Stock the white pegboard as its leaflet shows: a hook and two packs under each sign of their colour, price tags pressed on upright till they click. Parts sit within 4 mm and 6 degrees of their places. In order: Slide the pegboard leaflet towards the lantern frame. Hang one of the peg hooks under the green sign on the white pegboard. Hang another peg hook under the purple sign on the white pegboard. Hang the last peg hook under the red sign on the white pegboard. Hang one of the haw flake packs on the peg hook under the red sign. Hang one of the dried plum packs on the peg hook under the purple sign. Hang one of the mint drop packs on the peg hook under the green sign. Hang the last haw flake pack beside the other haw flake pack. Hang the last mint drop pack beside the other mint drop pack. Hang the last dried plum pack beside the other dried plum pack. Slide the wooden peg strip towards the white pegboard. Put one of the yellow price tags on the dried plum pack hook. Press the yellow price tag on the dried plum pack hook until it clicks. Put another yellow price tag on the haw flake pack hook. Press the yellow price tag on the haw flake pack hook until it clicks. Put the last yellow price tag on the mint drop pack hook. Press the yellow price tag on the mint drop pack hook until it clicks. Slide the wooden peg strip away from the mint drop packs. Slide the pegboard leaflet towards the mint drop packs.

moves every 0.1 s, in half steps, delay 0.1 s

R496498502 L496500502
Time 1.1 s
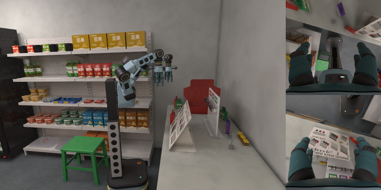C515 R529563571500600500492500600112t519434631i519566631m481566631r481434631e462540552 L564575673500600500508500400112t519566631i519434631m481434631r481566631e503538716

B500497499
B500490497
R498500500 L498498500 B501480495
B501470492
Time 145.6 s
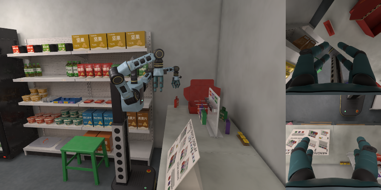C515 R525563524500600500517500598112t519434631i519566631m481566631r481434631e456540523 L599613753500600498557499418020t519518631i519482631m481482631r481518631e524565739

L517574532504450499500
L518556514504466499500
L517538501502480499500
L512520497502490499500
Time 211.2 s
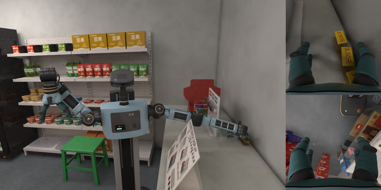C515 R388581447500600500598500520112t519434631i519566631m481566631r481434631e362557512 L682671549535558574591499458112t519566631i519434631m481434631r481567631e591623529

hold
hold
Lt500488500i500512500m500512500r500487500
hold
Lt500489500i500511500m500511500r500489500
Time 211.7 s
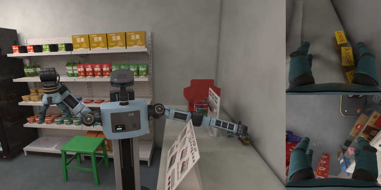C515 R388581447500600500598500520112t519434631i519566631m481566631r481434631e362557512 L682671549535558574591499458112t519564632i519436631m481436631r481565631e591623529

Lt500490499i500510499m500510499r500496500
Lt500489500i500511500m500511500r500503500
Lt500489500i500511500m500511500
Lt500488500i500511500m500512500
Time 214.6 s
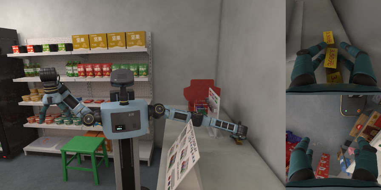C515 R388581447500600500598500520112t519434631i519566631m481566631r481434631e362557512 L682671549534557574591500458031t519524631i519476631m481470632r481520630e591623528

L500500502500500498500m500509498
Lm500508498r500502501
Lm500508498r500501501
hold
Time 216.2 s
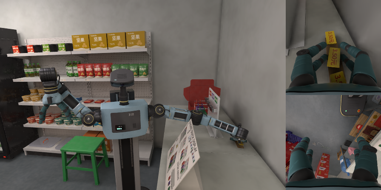C515 R388581447500600500598500520112t519434631i519566631m481566631r481434631e362557512 L676671538535557574591499458031t519524631i519476631m481477631r481526632e591622533

L473500453m500502499
L474500457m500503499r500493498
L481502466
L486502477
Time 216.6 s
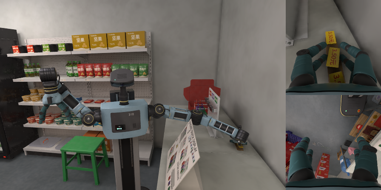C515 R388581447500600500598500520112t519434631i519566631m481566631r481434631e362557512 L672671531535557574591499458031t519524631i519476631m481476631r481523631e591622532

hold
L495502493
hold
Lr500496500
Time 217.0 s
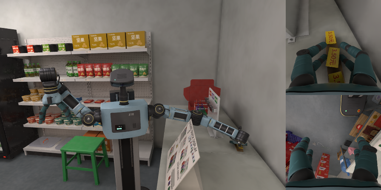C515 R388581447500600500598500520112t519434631i519566631m481566631r481434631e362557512 L670671528535557574591500458031t519524631i519476631m481476631r481523631e591622531

hold
hold
Lm500503500r500497500
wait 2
L490502499m500503499r500497499
L476502498
L460502494
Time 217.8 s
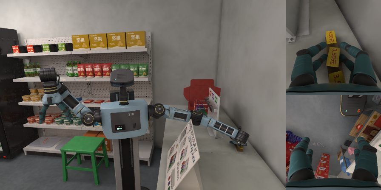C515 R388581447500600500598500520112t519434631i519566631m481566631r481434631e362557512 L670671528535557574591499458031t519524631i519476631m481476631r481524631e591622531

L444502492500502502500
L433502491m500501500
L425502491
L420502496
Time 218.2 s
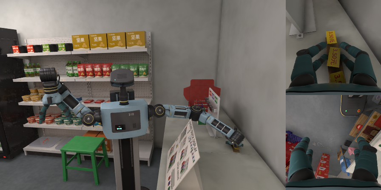C515 R388581447500600500598500520112t519434631i519566631m481566631r481434631e362557512 L663671526536557574590499457032t519524631i519476631m481477631r481525631e592616538

L419502504
L418502512m500501500
L418502516r500495499
L418502518m500501500
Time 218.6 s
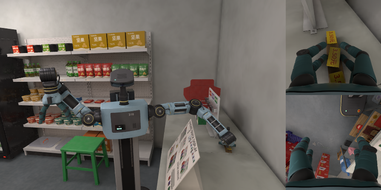C515 R388581447500600500598500520112t519434631i519566631m481566631r481434631e362557512 L648671526537557574590499456032t519524631i519476631m481477631r481525631e592606543

L418502518m500500499
L418502518m500500499
L420502518m500499500
L426502519m500500501
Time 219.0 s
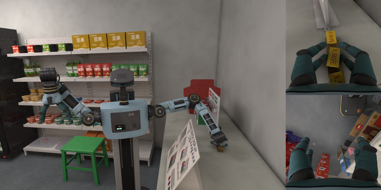C515 R388581447500600500598500520112t519434631i519566631m481566631r481434631e362557512 L635671529536557573590499456032t519524631i519476631m481476630r481524631e591597546

L434502516
L450502513
L465502509
Lr500496500
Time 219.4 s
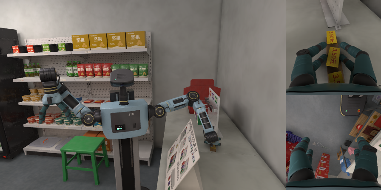C515 R388581447500600500598500520112t519434631i519566631m481566631r481434631e362557512 L624671531536557574590499457032t519524631i519476631m481475631r481524631e589592548

hold
Lm500502499
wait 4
Lt500512500i500488500m500489500r500509500
Lt500515500i500485500m500483500r500516500
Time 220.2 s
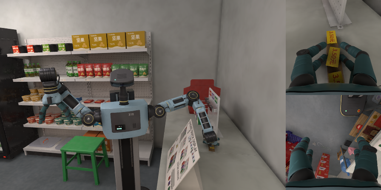C515 R388581447500600500598500520112t519434631i519566631m481566631r481434631e362557512 L623671532535557574590500457032t519524631i519476631m481476631r481524631e589591548

Lm500483500r500518500
Lm500491500
L498498502m500498500r500504500
hold
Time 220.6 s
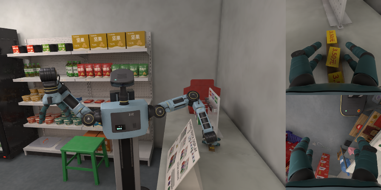C515 R388581447500600500598500520112t519434631i519566631m481566631r481434631e362557512 L623672532535557574590500457059t519538631i519463631m481460631r481540631e589591548

Lr500498500
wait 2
L496486496
L493472489
L490456481
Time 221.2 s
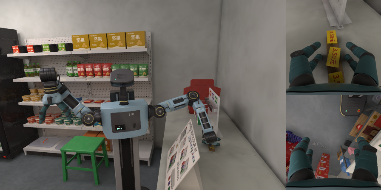C515 R388581447500600500598500520112t519434631i519566631m481566631r481434631e362557512 L623671532535557574590500457061t519539631i519461631m481461631r481539631e589591548

L486446477
L486442475
L488444477
L492460483e494482497
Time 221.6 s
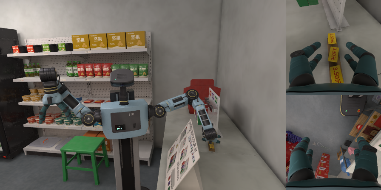C515 R388581447500600500598500520112t519434631i519566631m481566631r481434631e362557512 L621663528535558574590500457061t519539631i519461631m481461631r481539631e588588549

Le496488496
hold
hold
hold
